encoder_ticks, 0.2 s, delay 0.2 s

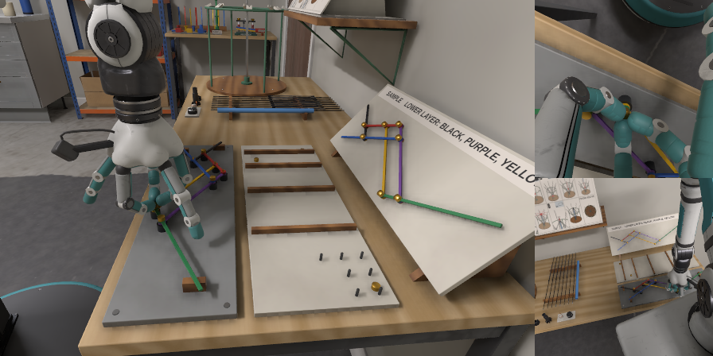R joints 23 49 127 -3 4 -70, 391 -141 24, 0 0 -100, 65 76 0, 6, tips 0 -11 132, 102 -33 138, 7 8 132, -7 8 132, -101 -33 138. Torso joints 733. Camera 425 -589 320, 29 82 -49, 95 -31 4
2309,2602,3495,2018,2095,1250,6,0,-11,132,102,-33,138,7,8,132,-7,8,132,-101,-33,138,733

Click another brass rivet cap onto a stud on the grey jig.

2310,2601,3496,2019,2094,1248,9,0,-13,131,102,-33,138,8,9,131,-8,10,131,-101,-33,138,734
